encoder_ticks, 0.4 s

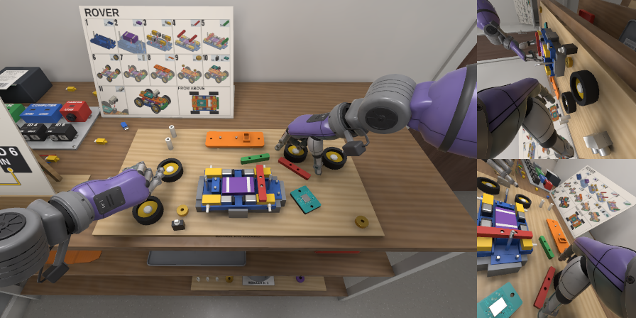R joints 121 55 -109 109 78 -36 10, 517 -139 857, 0 0 -100, 67 75 0, 68, tips 15 -10 124, 15 101 125, 7 43 74, -10 40 66. L joints 92 83 -101 140 -24 -34 23, 450 217 874, 84 22 -50, -26 97 0, 60, tips 15 4 124, 15 -98 125, 6 -44 74, -10 -40 66. Torso joints 381. Base. Head 0 50. Camera 178 0 1256, 64 0 -77, 0 -100 0
3428,2678,811,3291,2938,1633,2165,68,15,-10,124,15,101,125,7,43,74,-10,40,66,3090,2996,894,3636,1779,1658,2315,60,15,4,124,15,-98,125,6,-44,74,-10,-40,66,381,0,0,2048,2049,2618

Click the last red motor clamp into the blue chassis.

3423,2676,809,3289,2931,1638,2168,67,15,-10,124,15,103,125,7,43,74,-10,40,66,3089,2996,894,3635,1779,1658,2316,60,15,4,124,15,-97,125,6,-43,74,-10,-40,66,381,0,0,2048,2049,2617
